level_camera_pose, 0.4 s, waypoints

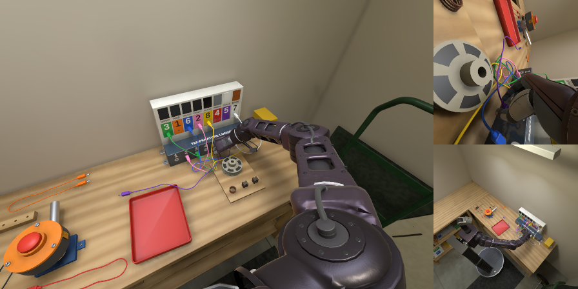R 19 598 541, -20 88 42, -90 0 -44, 9, tips 12 24 104, 13 55 105, 5 36 62, -8 34 55, -18 33 50. Base. Head -37 46. Camera 637, 1 71 70, 100 -1 0
R505649385480588542410500456009t500500500i500500500m500500500r500500500l500500500 B500500500 E500500

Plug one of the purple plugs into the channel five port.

R505649385480588542410500456001t500506500i500494500l501500500
